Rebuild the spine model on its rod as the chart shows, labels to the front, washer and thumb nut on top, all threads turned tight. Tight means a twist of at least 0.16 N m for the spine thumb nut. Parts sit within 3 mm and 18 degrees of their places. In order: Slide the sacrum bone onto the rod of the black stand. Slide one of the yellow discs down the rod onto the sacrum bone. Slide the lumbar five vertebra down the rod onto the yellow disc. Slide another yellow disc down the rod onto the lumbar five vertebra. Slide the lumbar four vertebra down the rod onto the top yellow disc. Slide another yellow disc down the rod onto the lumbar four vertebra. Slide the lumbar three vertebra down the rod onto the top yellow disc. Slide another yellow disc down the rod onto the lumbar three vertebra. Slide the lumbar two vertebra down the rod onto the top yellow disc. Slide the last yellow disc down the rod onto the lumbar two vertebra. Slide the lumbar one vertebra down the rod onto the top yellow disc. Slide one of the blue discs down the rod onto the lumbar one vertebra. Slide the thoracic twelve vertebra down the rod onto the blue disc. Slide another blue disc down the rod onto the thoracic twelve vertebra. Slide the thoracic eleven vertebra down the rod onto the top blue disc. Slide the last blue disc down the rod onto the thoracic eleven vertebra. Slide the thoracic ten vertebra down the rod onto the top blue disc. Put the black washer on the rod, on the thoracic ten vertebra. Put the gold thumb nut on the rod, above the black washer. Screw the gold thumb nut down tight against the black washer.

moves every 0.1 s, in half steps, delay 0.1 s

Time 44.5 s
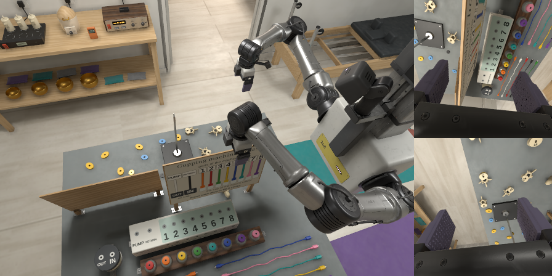C557 R557718475500600500527500404094e617684529 L538691366500600500527500404094e591660306

hold
R500494500 L500494500
R500480500e500482500 L500480500e500482500
R500464500e500464500 L500464500e500464500
R498456500e500456500 L500456500e500456500
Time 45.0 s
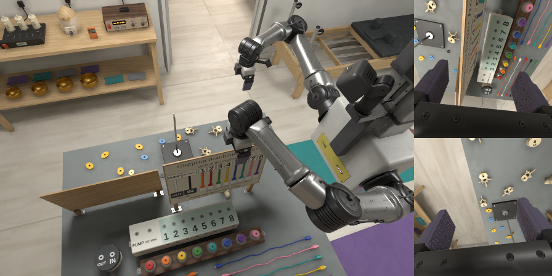C557 R557715475500600500527500404094e617682529 L538687366500600500527500404094e591658307

R500460500e500460500 L500458500e500458500
R500468500e500462500 L500466500e500462498
R500482500 L500484500
L500498500
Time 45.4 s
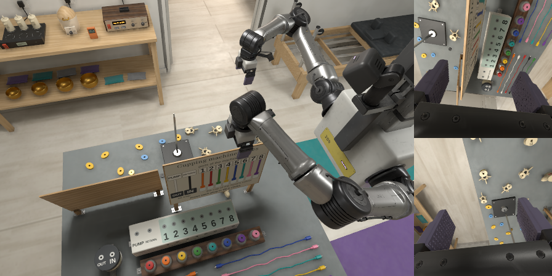C557 R557707475500600500527500404094e617673529 L538679366500600500527500404094e592649307

hold
hold
hold
hold
B500499503
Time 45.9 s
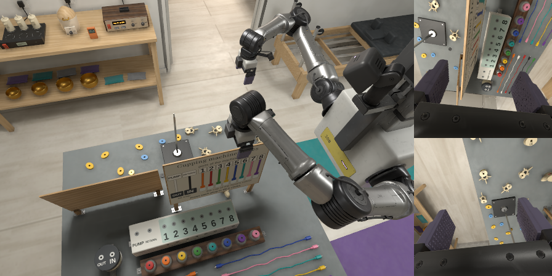C557 R557707475500600500527500404094e617672529 L538679366500600500527500404094e591649307

B500496508
B500492516
B500487523
B500484530
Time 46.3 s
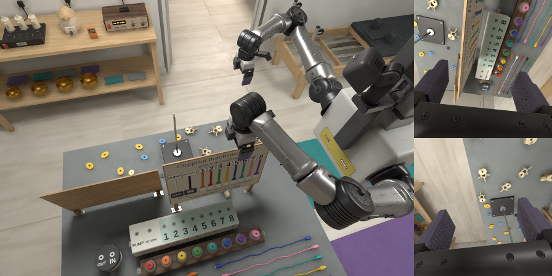C557 R554707473500600500530500405094e613672530 L538679364500600500530500405094e593649306

B499480536
B498476543
B497472549
B496468555
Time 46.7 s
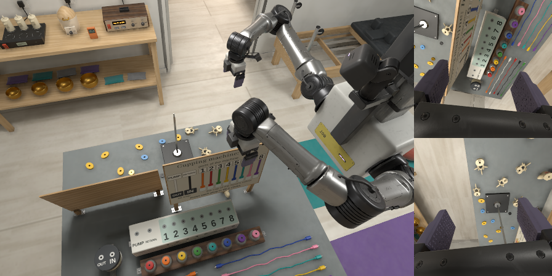C557 R542707469500600500541500409094e596672531 L539679358500600500541500409094e600649307

B494465560
B491461565
B489458569
B486456573
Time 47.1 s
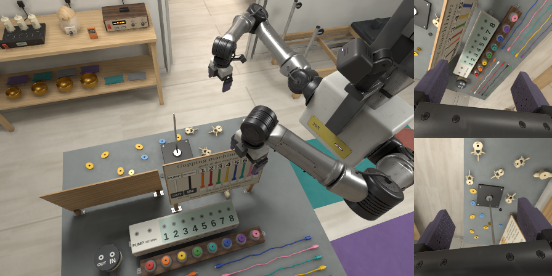C557 R527707461500600500558500418094e568672532 L545679352500600500558500418094e613649312

B482454576
B478452579
B474452581
B471452582
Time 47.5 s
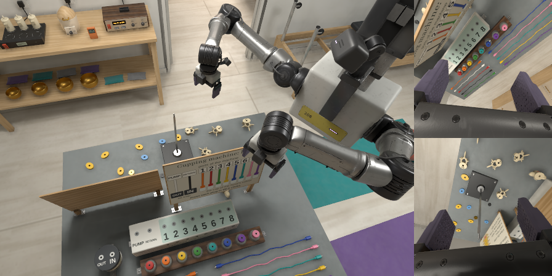C557 R513707450500600500575500434094e537672529 L556679348500600500575500434094e631649325

B468453583
B464455583
B462458583
B461462582
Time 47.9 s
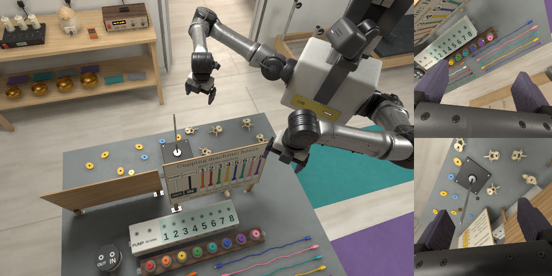C557 R508707439500600500589500455094e510672521 L575679351500600500589500455094e652649348

B459466580
B459469578
B459473575
B460478572
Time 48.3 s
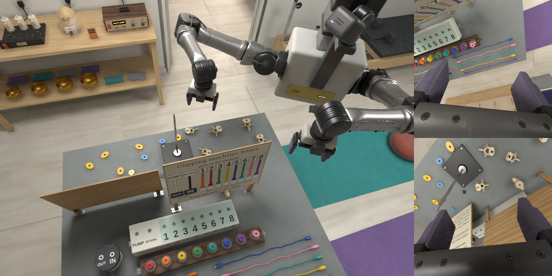C557 R510707428500600500598500478094e492672508 L597679360500600500598500478094e673649375

B463481568
B465484563
B468488558
B471491553
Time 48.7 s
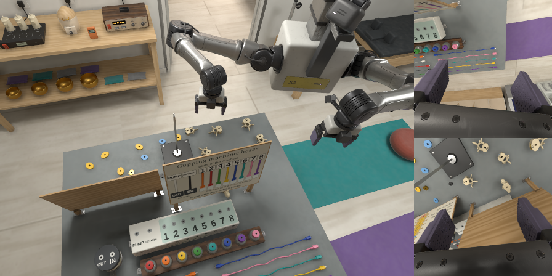C557 R519706421500600500600500498094e484672495 L618679371500600500600500498094e689649403

B475493547
B478495541
B482497534
B486497528
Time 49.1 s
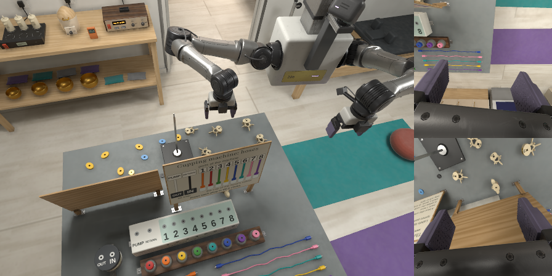C557 R528707417500600500599500512094e483672484 L633679381500600500599500512094e699649423

B489498521
B493500514
B497500506
hold
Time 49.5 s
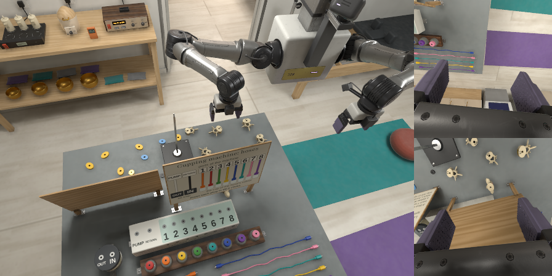C557 R533707415500600500598500518094e484672479 L639679385500600500598500518094e703649433

hold
hold
hold
R501514496500500500472
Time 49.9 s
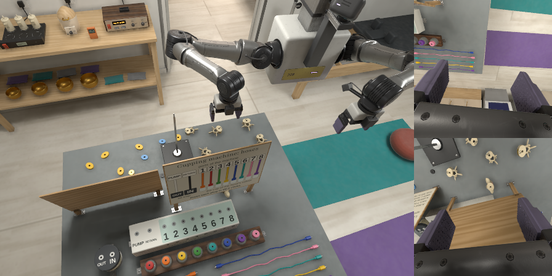C557 R533707415500600500598500518094e484672479 L639679385500600500598500518094e703649433

R503528490
R504544483500502500500
R505554479500506498500
R505552481499516494500
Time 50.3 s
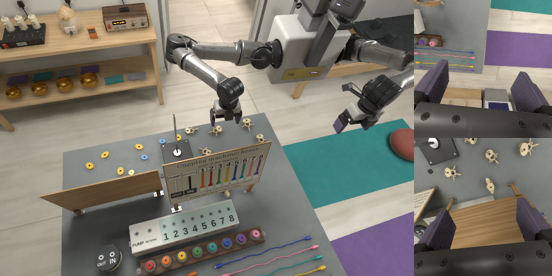C557 R533714412500600500599500517087e484676477 L639679385500600500598500518094e703649433

R504542483499530492500
R502536486497542492500
R504534487495548491500
R503530490490550489500
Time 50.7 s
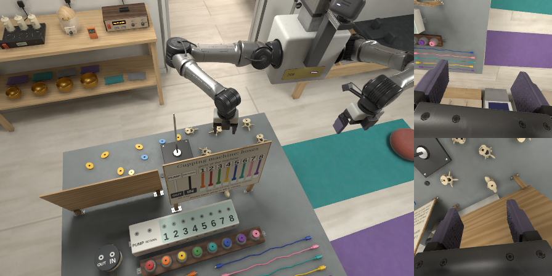C557 R534723408506600498599494492066e483679475 L639679385500600500598500518094e703649433

R503530490490552489500
R504534485492552487500
R504542483492550485500
R504546481492550485500
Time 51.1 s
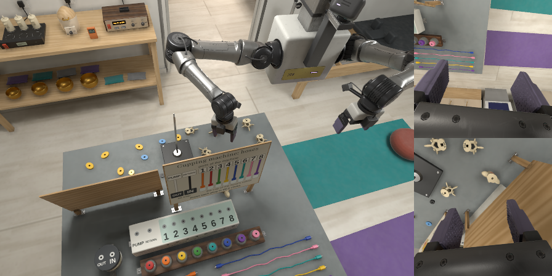C557 R535731405512599488588484455066e483676478 L639679385500600500598500518094e703649433

R504546483492550485500
R505546481492550483500
R504546481494550483500
R504548483495550480500
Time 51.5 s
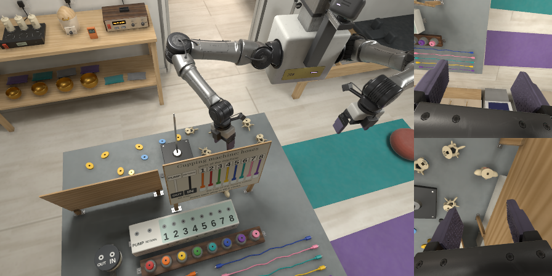C557 R536741401517596477562471427066e483676478 L639679385500600500598500518094e703649433

R506548483495550478500
R505548481497548478500
R504548481497548478500
R504548481497548476500
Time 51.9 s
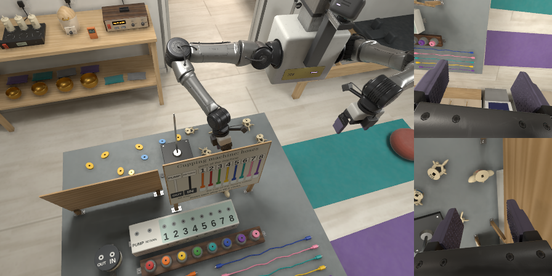C557 R537752397522592467526462411066e483681476 L639679385500600500598500518094e703649433

R504548483498546474500
R504548483498546474500
R504548481498546474500
R505548481500546472500
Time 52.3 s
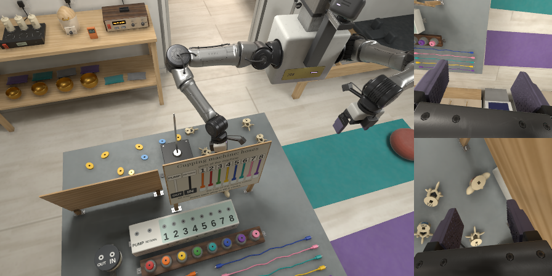C557 R538763393526587457485460410066e483687474 L639679385500600500598500518094e703649433

R505550481500546470500
R505552481500544470500
R505552481500544470500
R505550481502544467500
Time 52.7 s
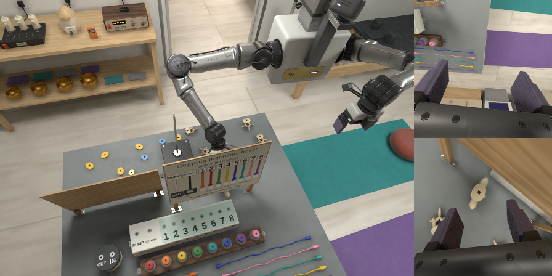C557 R539774389529580448448468421066e483696471 L639679385500600500598500518094e703649433

R505552481502542467500
R505554481502540467500
R506554483501538466500
R506552483502532471500
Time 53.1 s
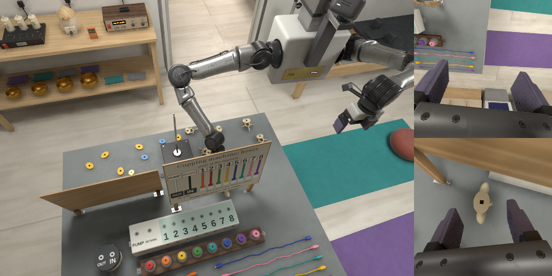C557 R540786385530574440420485442066e485707469 L639679385500600500598500518094e703649433

R506548485503526479500
R506538487504518485500
R503526492503510492500
R501512494
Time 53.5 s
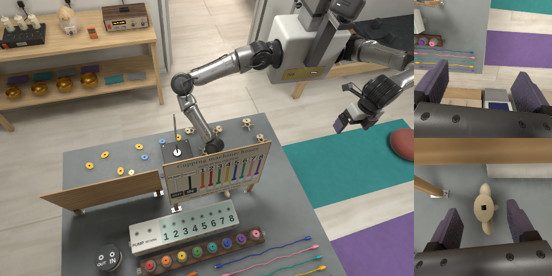C557 R541796382531571436410500457066e488721469 L639679385500600500598500518094e703649433

hold
hold
hold
R501510494500502500500
R504524485500504500500
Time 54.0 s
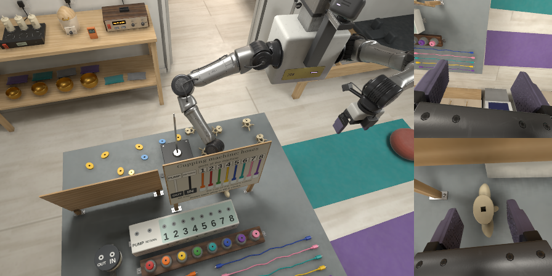C557 R542796381530571436410500457066e488721469 L639679385500600500598500518094e703649433

R507534479500506500500
R507538479500506500500
R504536485500504500500
R503528492
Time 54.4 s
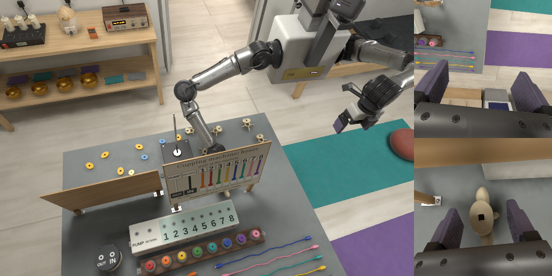C557 R543803377528571435408500460066e492730468 L639679385500600500598500518094e703649433

R501514496
hold
hold
R500500500500500500477
hold
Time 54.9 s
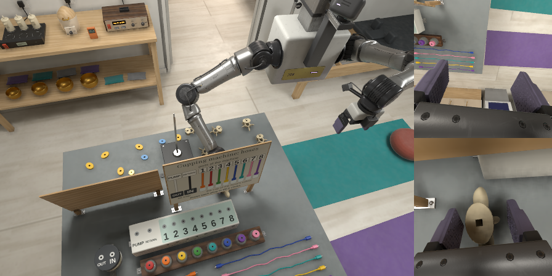C557 R543807376528571435408500461066e494733467 L639679385500600500598500518094e703649433

hold
hold
hold
hold
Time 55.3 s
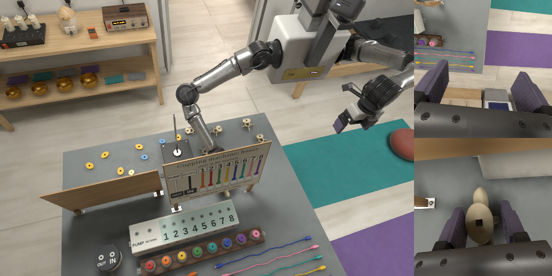C557 R543807376528571435408500461047e494733467 L639679385500600500598500518094e703649433

hold
R500500500500500500496
hold
hold
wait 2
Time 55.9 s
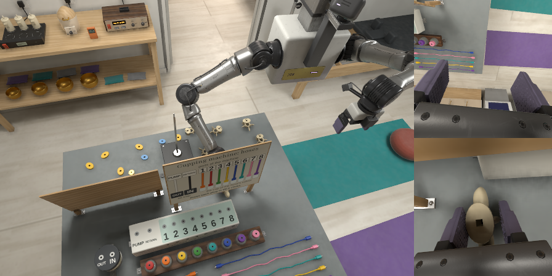C557 R543806376527571435408500461046e494733467 L639679385500600500598500518094e703649433

hold
hold
R498492512
R493480525
R487462540
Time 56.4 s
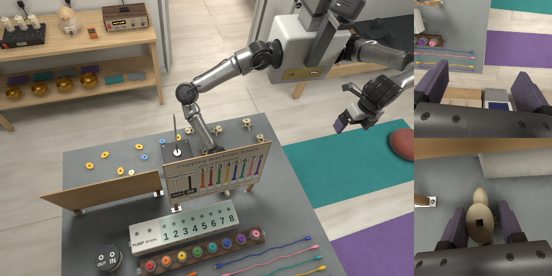C557 R543805378527571435408500461045e493732468 L639679385500600500598500518094e703649433

R489444550e469450539
R498424545e470436530
R506408531502496502500e473414508
R502402516501488510500
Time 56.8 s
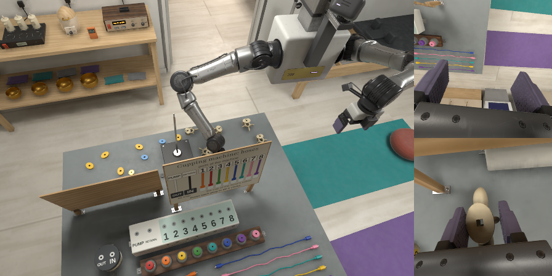C557 R541792388527571435408500461045e487721475 L639679385500600500598500518094e703649433

R495410511502480518500
R486428514504472528500
R478442519507468535500
R471450524512468541500
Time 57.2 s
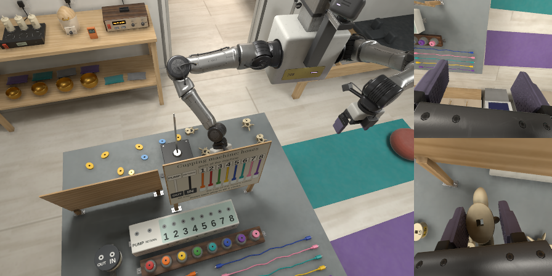C557 R540774391525577441417486446045e483698471 L639679385500600500598500518094e703649433

R467450527516468542500e514396484
R466448529518470540500e525380478
R462446531522470539500e544360470
R458446534525470539500e569346458
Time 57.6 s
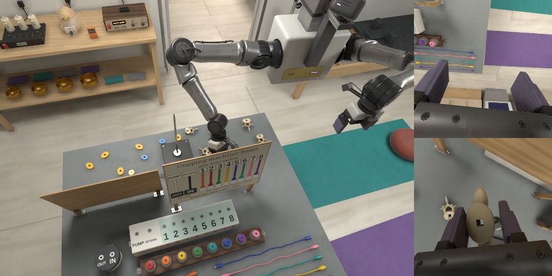C557 R533763397512589456439471426045e486674468 L639679385500600500598500518094e703649433

R456444536527468535500
R455444536526468531500e596362467
R453444537528470524500e564408499
R455446536529472518500e526448531
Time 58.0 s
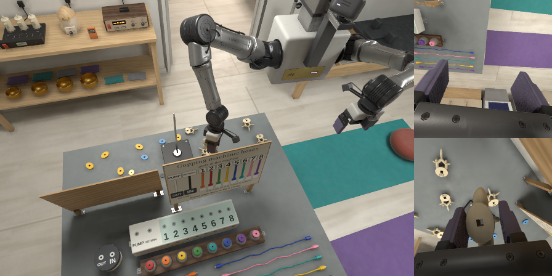C557 R523751406496597475466476409045e504642460 L639679385500600500598500518094e703649433

R455448536530472512500
R455450538531474506500
R453448539530474500500
R451444539531474492500
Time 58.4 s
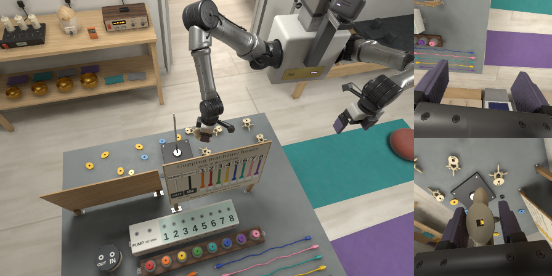C557 R514740414492600496487495401045e506634469 L639679385500600500598500518094e703649433

R447438544534476483500
R446434546533478473500
R446432546529482462500
R443432544524484454500
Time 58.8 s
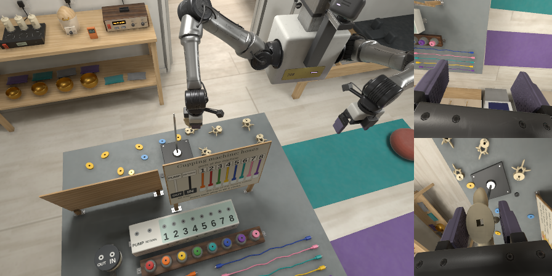C557 R503726424506598519507519402045e500637483 L639679385500600500598500518094e703649433

R443434538517486449500
R440440530507490449500e477532521
R436446519499494448500e479532507
R431462495491498449500e470552488
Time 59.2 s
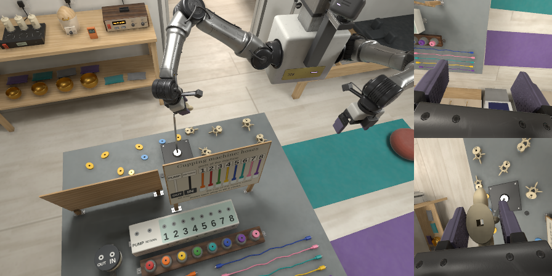C557 R490711431539587530524522405045e495643491 L639679385500600500598500518094e703649433

R434482475488500453500
R446502459487500463500
R459518451489502475500
R474522459492504487500
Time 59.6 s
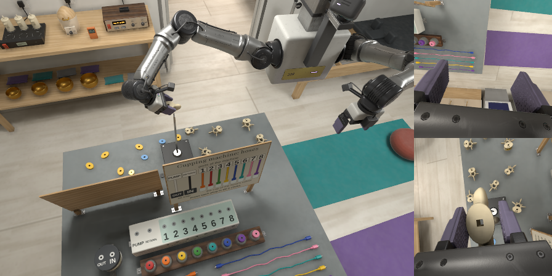C557 R477708425564573522529504404045e488657486 L639679385500600500598500518094e703649433

R486518472497504494500
R492510485
R497506494
hold
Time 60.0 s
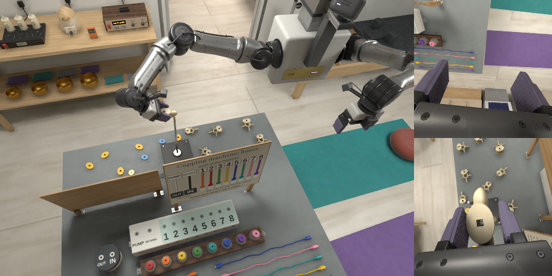C557 R474711420568571519527501404045e485666480 L639679385500600500598500518094e703649433

R500500500
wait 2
R507500509498500500500
R519498522
R529498534500498500500
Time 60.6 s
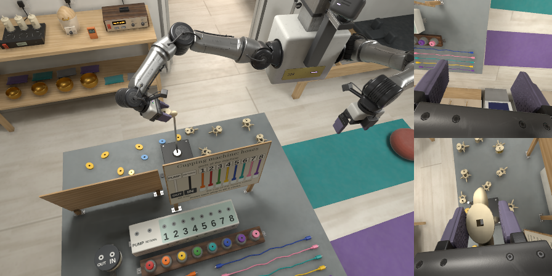C557 R475711421568571519527500404045e486665481 L639679385500600500598500518094e703649433

R532498542
R527504535500498500500
R517512524
R508514511
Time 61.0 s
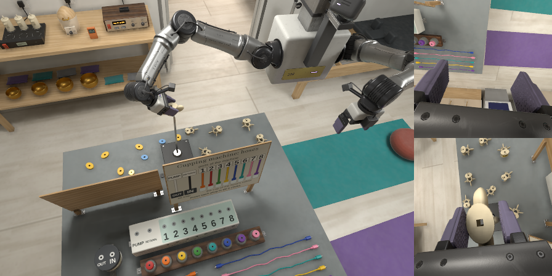C557 R481712428568571520528500404045e487658489 L639679385500600500598500518094e703649433

R502514502
R500514498
R500512500
R500508502
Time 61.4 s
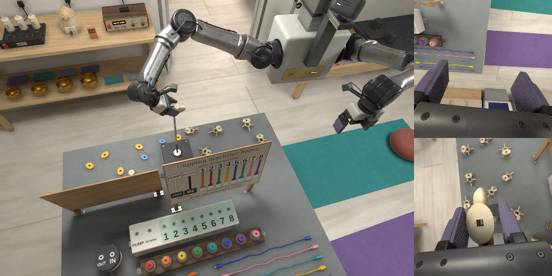C557 R483715429568571520528500404045e487658490 L639679385500600500598500518094e703649433

hold
hold
hold
R498512502
R498526502
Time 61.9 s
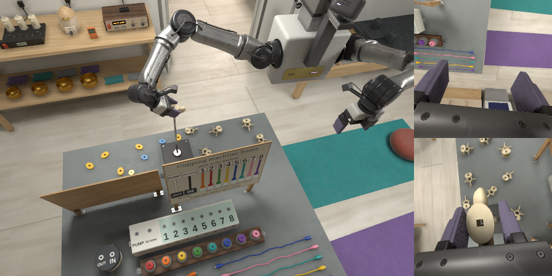C557 R483716429568571520528500404045e487659490 L639679385500600500598500518094e703649433

R500538502e498508488
R500548502
R498572502
R498590502
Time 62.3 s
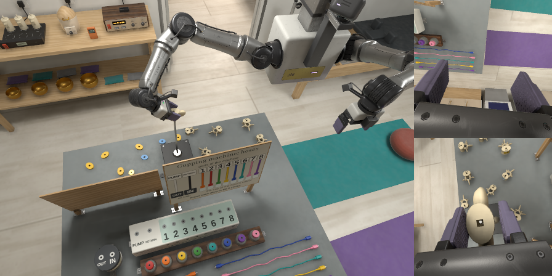C557 R483723429568571519528499404045e486661488 L639679385500600500598500518094e703649433

R498602502
R498608502
R498610502
R498610502
